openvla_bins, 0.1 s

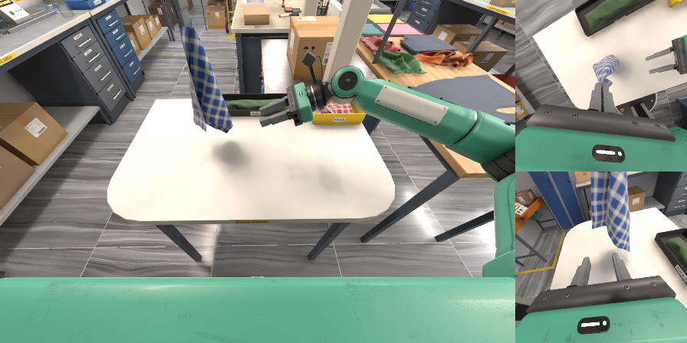R 19 -152 518, -92 25 32, 0 -79 61, 42. L -153 -312 380, 0 46 89, 83 50 -25, 2. Base. Head 0 52. Camera 489, 0 -61 -79

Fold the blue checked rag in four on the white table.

126 127 128 128 126 129 97 127 128 128 128 125 121 0 128 128 128 128 128
